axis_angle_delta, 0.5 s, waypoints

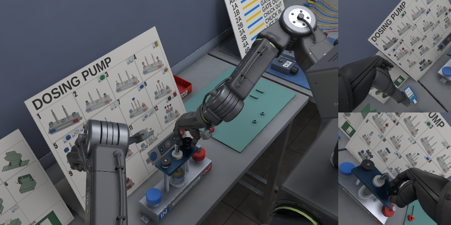R 449 -2 168, 0 0 -100, 99 13 1, 20, tips 9 22 104, 20 52 105, 5 56 106, -9 36 47, -18 35 43. L 466 291 302, 0 0 -100, -99 15 0, 60, tips 13 11 103, 13 -87 104, 5 -37 62, -9 -34 56, -18 -33 50. Base. Camera -7 587 934, 50 -56 -66, -76 -65 -2

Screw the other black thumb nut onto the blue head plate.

right position: 0.1 -0.3 -0.2; rotation: -0.42 0.91 -0.02 0.1; gripper: 1.4; thumb: 0.0 -0.1 0.0; index: 0.0 0.0 0.0; middle: 0.0 0.0 0.0; ring: 0.0 0.0 0.0; little: 0.0 0.0 0.0
left position: 0.0 -0.2 0.0; rotation: 0.95 0.21 -0.24 0.1; gripper: 6.0; thumb: 0.0 0.0 0.0; index: 0.1 -0.2 0.0; middle: 0.0 0.0 0.0; ring: 0.0 0.0 0.0; little: 0.0 0.0 0.0
base: 0.0 0.0 0.0
